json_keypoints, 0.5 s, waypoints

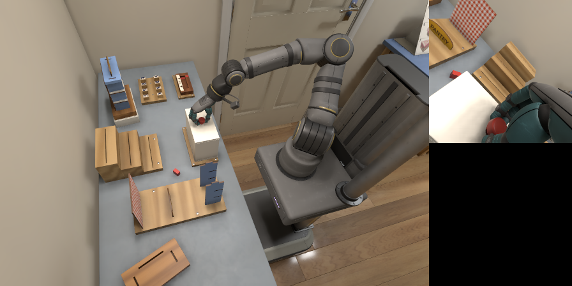R 365 -209 149, -2 -1 -100, 100 -1 -2, 19, tips 12 22 105, 19 53 105, 3 53 105. Base. Camera 507 349 810, -20 -55 -81, -96 27 5
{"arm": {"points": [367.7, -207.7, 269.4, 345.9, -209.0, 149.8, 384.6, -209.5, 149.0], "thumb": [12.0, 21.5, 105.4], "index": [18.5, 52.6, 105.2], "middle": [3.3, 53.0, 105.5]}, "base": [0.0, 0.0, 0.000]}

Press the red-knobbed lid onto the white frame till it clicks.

{"arm": {"points": [365.4, -208.0, 272.9, 341.7, -209.1, 153.1, 386.6, -209.5, 152.7], "thumb": [12.0, 17.6, 105.4], "index": [18.5, 56.3, 105.1], "middle": [3.3, 55.5, 105.4]}, "base": [0.8, 0.2, 0.000]}
